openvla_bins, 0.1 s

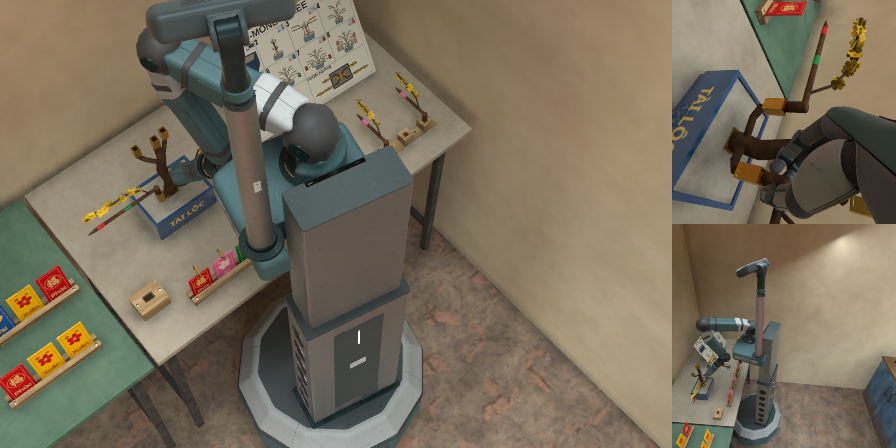R -366 -135 2342, -13 -20 97, -96 26 -7, 11, tips 16 33 125, 21 61 125, 4 57 126. Base. Camera 2172, -1 -48 -88

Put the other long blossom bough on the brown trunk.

130 134 122 127 125 123 89 128 118 128 128 139 128 128 140 128 128 128 128
